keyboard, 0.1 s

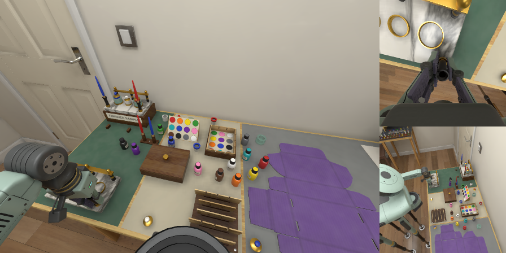R -302 499 196, 0 100 8, 100 0 3, 16. Base. Camera 547, 0 68 73, 100 0 0

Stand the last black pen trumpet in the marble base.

> z13
